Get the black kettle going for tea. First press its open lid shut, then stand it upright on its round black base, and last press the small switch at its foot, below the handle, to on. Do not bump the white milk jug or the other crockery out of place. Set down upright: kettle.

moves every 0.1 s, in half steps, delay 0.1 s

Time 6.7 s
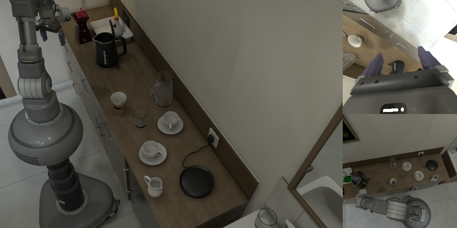C549 R360782611500600500405500530094e368672544

hold
R500502500
R500510500e500510500
R500522500e500524500
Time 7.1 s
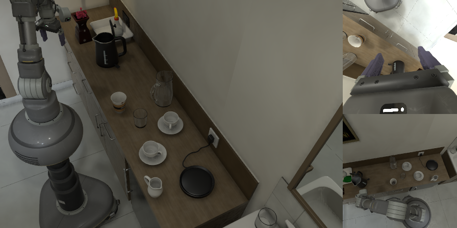C549 R360782611500600500405500530094e368672544

R501536498e501538498
R501550498e500550500
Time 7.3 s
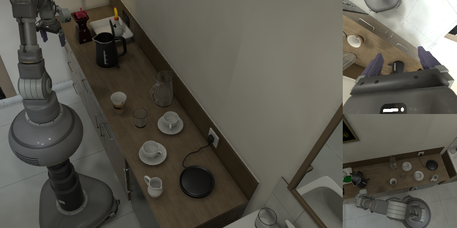C549 R360784611500600500405500530094e368673544

R501562498e499558504
R500568500e500562506
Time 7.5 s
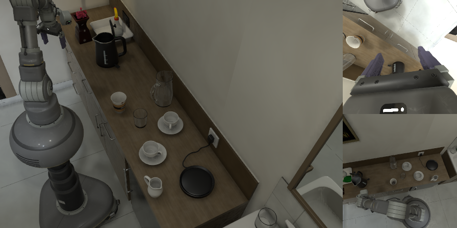C549 R360788611500600500405500530094e368677544

R500566500e499562504
R498566499e499562504
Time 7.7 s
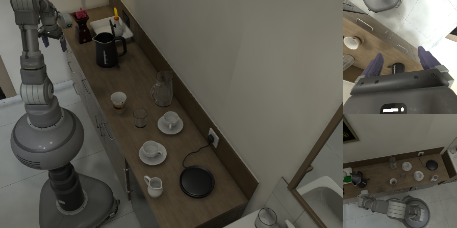C549 R360793611500600500405500530094e368681544

R500560500e500560500
R498560499e500560500
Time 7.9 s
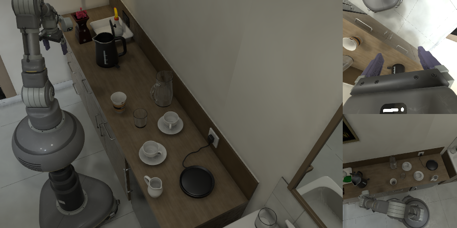C549 R360798611500600500405500530094e368686545

R500558500e500560500
R500560500e500560500
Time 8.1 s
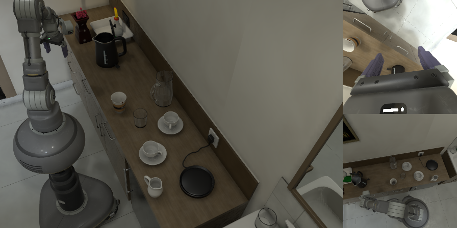C549 R360803611500600500405500530094e368691545

R500558500e500560500
R500558500e500560500
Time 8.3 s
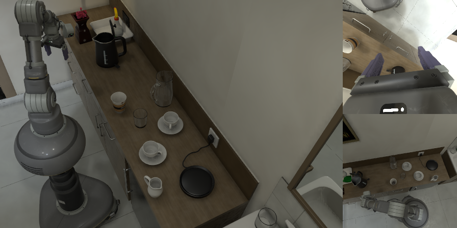C549 R360807611500600500405500530094e368695545

R500558500e500560500
R500560500e500560500
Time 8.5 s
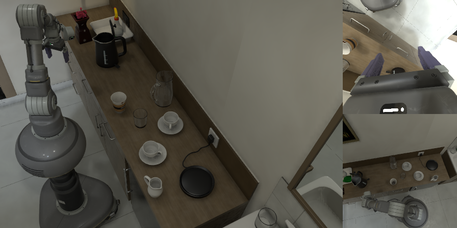C549 R360812611500600500405500530094e368700545

R500560500e500560500
R500560500e500560500
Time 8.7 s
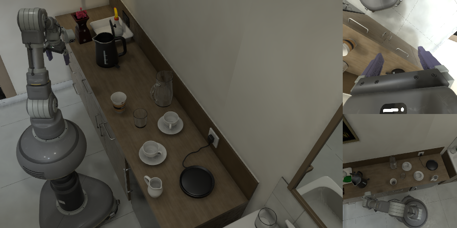C549 R360816611500600500405500530094e368704545

R501558498e500560500
R501556498e501558498
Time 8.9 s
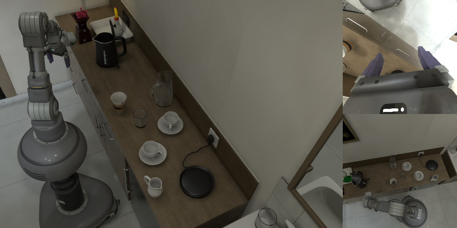C549 R360821611500600500405500530094e368709545

R501558498e501558498
R500556500e501558498
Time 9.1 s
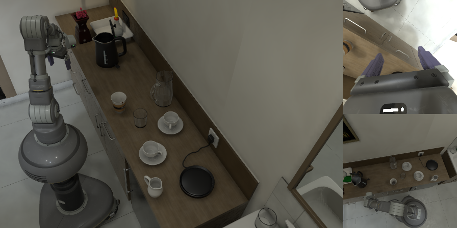C549 R360825611500600500405500530094e368713545

R500552500e501558496
R500542500e500552494
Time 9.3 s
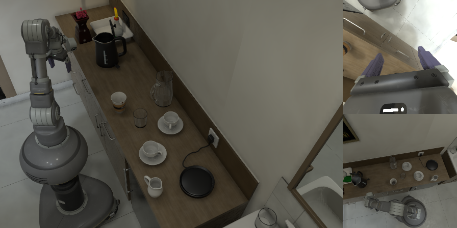C549 R360830611500600500405500530094e368718545

R500528500e500538494
hold
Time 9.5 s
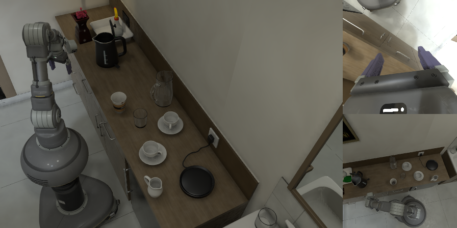C549 R360833611500600500405500530094e368722544

hold
hold
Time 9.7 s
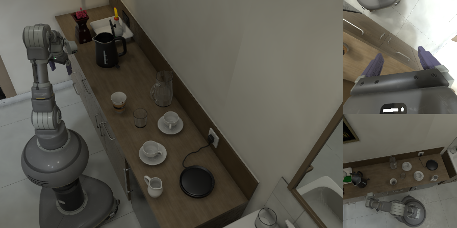C549 R360834611500600500405500530094e368725544

hold
R515480513504500499460
R529458529509498497460
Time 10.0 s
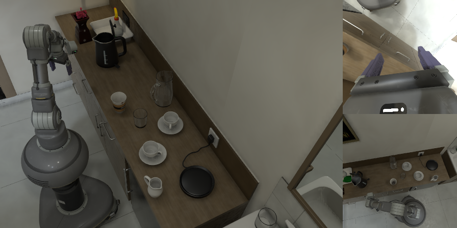C549 R360834611500600500405500530094e368725544

R550428550516498496460
R564410565523498494500
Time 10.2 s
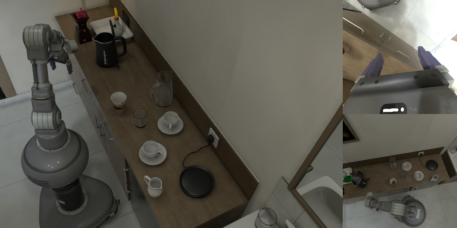C549 R362832612500600502405500530094e369724543

R577396573524498495460
R580390576527496493460
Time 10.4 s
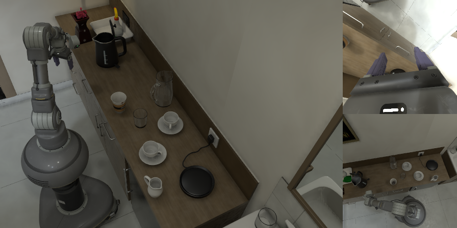C549 R366826617502600506404500529064e370723541

R581386578527496493460
R581386580527496493460
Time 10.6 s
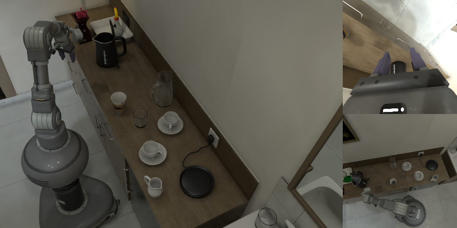C549 R372818623503599513404499529054e371722539

R583386581527498493460
R584390583529498492480
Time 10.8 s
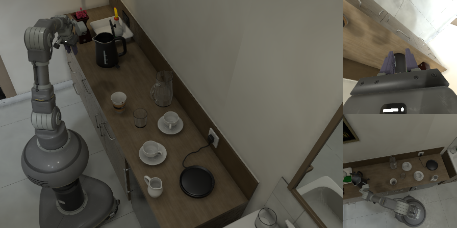C549 R378809629504598520404499527020e373722538

R589400587529496492500
R596412593532496491500
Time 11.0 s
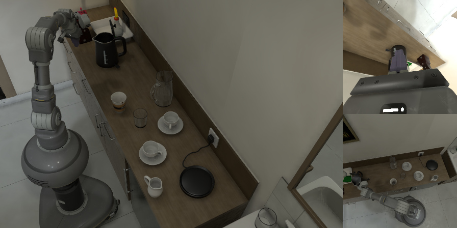C549 R384801635506596527404498527000e374722538

R604432601534496491500
R610452608538496490500
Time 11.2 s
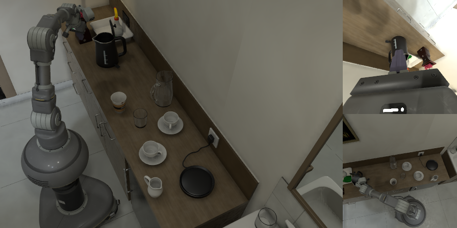C549 R389795640507594533403498526000e376723539

R613480611538496490500
R613504611538496490500
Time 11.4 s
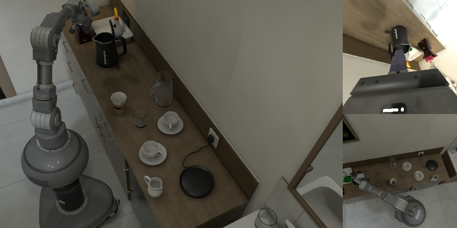C549 R399789650509590543403498524000e379724542

R612530608538496490500
R607548605538496490500
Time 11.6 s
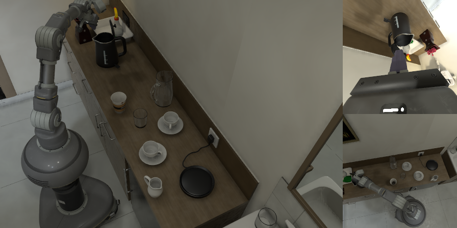C549 R408788658511585551403498523000e382727546

R604562601538496490500
R600570598536496490500
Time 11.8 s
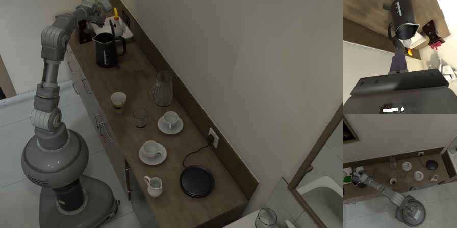C549 R416791666512580559402499521000e387731551

R599574596536496492500
R594572590534496491500
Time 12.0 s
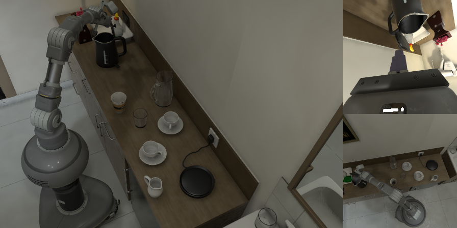C549 R424796674513574566402499520000e392735556

R581564578529498494500
R565552561524498495500
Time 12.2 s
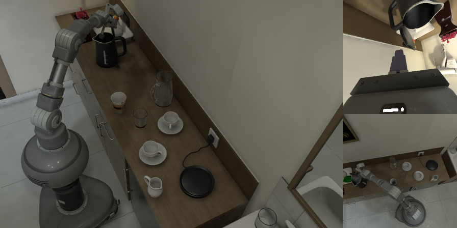C549 R431801681514567573402500519000e398741560

R543534540
hold
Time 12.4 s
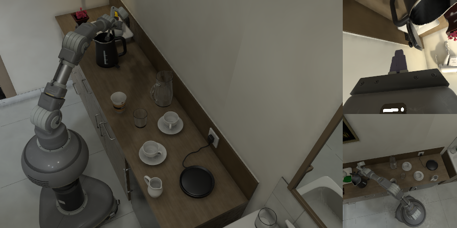C549 R437805687514562577402500518000e403747564

hold
hold
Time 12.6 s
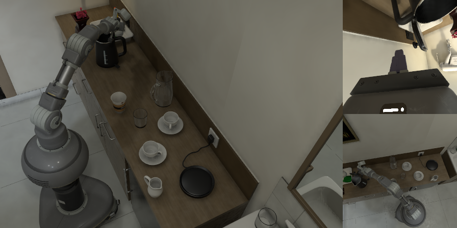C549 R440808689514560579402500518000e406750565

hold
hold
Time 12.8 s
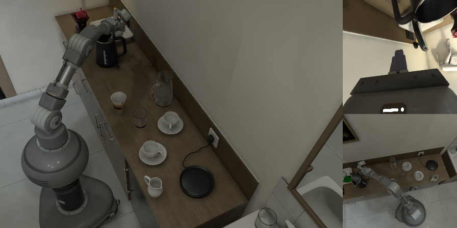C549 R440808689514559579402500518000e406751565

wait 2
R498500501
hold
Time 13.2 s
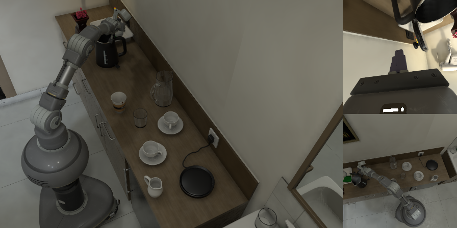C549 R440808689514559579402500518000e406751565

hold
hold
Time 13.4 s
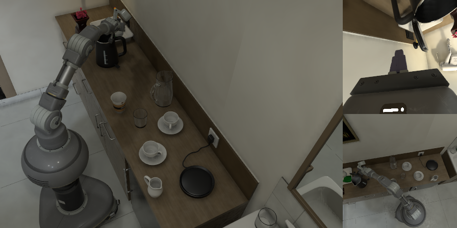C549 R439808690514559579402500518000e406751565

hold
R490500526
R480500553
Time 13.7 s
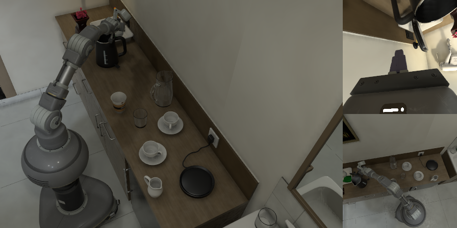C549 R439808690514559579402500518000e406751565

R455504574
R430504573
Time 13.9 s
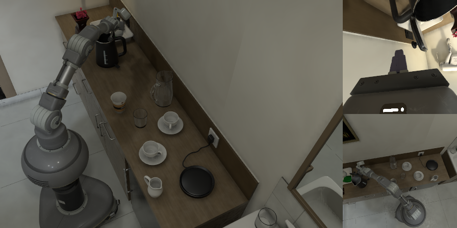C549 R438808694514559579402500518000e405753567

R406506543
R388510511
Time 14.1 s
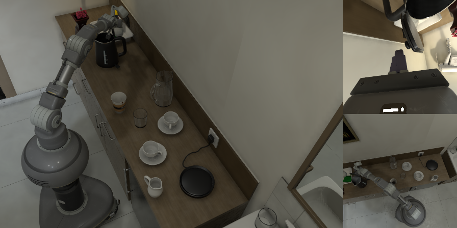C549 R433809700514559579402500518000e402757572

R385524487
R385544479
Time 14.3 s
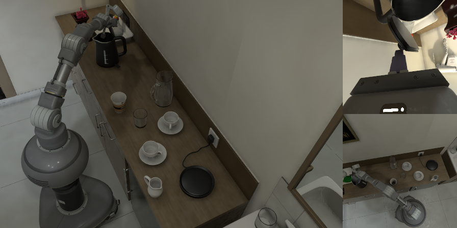C549 R425809700514559580402500518000e397757574

R404560478
R425564478
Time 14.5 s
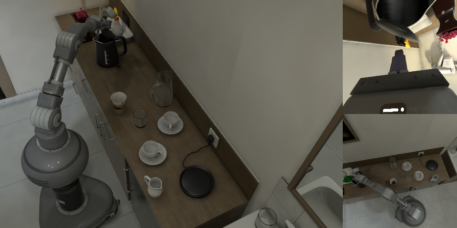C549 R416813699514559580402500518000e391753573

R449560483
R467558490
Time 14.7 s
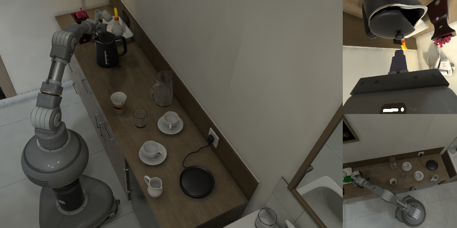C549 R410817697514559580402500518000e387751573

R483552495
R493544496
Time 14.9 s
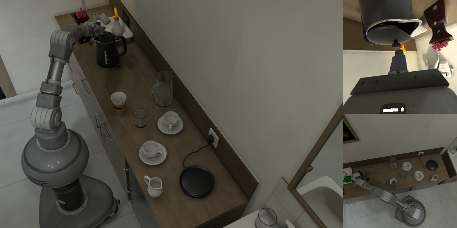C549 R408822696514559580402500518000e385752574

R499532498
hold
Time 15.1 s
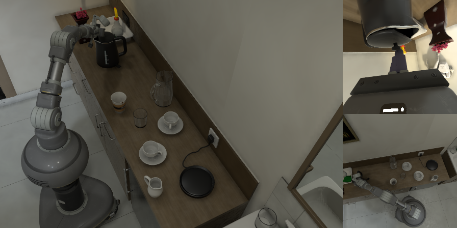C549 R407823696515558580402500518000e384753574

hold
hold
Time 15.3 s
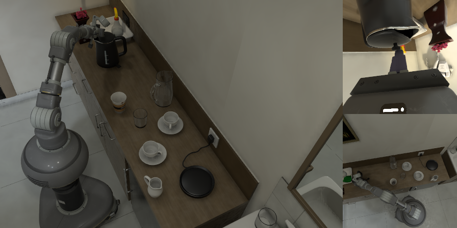C549 R407823696515557581402500518000e385753575

R500498500
R506474500495500503540
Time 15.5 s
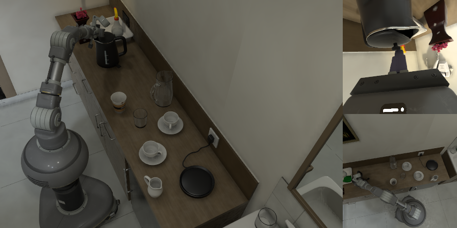C549 R407823696515557581402500518000e385753574

R535464496503500511540
R570460489514500523540
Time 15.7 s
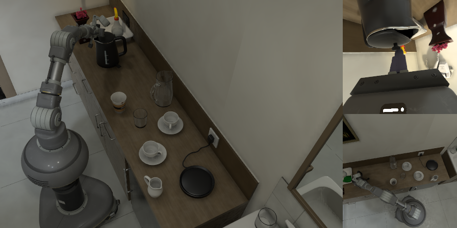C549 R407823696514558580402500518000e385752574

R603480483523500534540
R622502482528500540540
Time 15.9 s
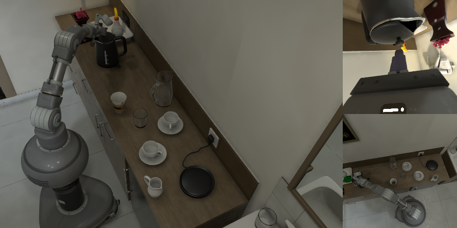C549 R412820695511556582402493518000e390751572

R628518484531500543540
R628530484533500543538
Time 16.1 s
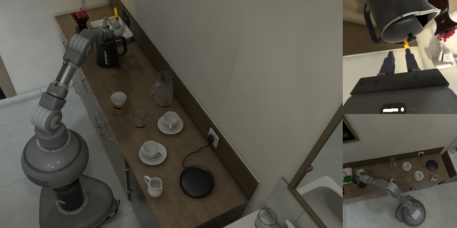C549 R421822694506552585403482517042e404754569

R614556488534502541500
R592584492531502536500
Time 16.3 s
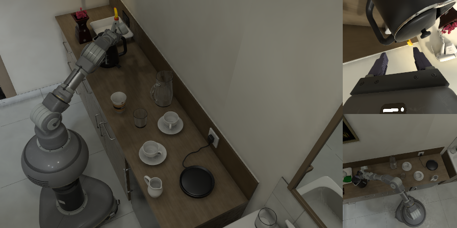C549 R430825693500546589406470515069e420762564

R566608496526502531500
R539622501522502525500
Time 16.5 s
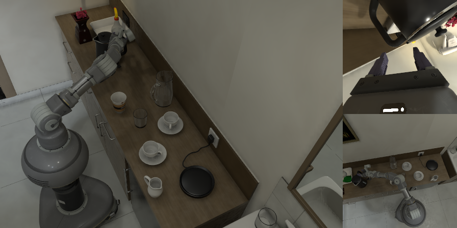C549 R436831693497539592409461513069e433775560

R524614503517502520500
R512594501513502514500
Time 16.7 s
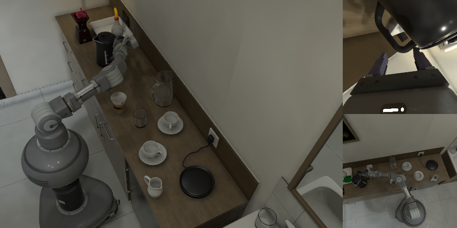C549 R439841693495534594412454511069e441790558

R508562500
hold
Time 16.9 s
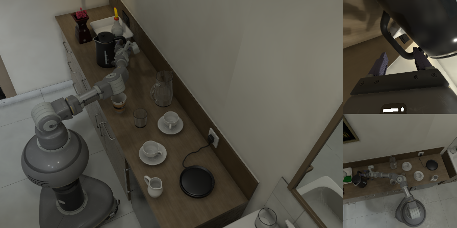C549 R440848693494531595414451510069e443802557

hold
hold
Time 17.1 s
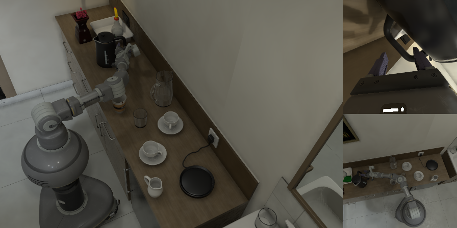C549 R441850693494530595414450510069e444808556

hold
hold
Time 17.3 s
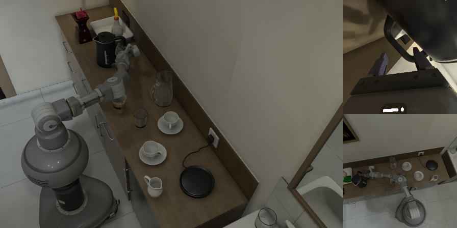C549 R441851693494529595414449510069e444808556

R499502516504502501500
R501508532508502500500
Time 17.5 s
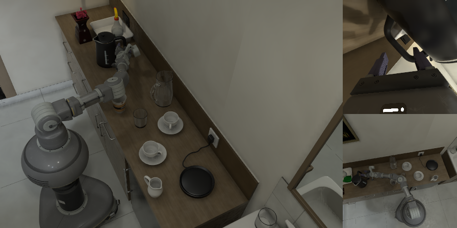C549 R441851693494529595414449510069e444808556

R500512548
R499516554
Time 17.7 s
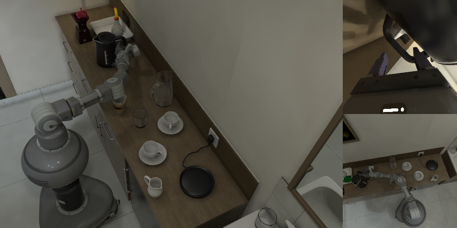C549 R441851696494527596415449509069e443811557

R498514556
R496514555
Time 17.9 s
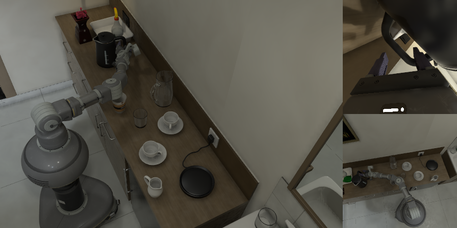C549 R441852700494526596414449509069e440815561

R497514553
R496512549502502501481
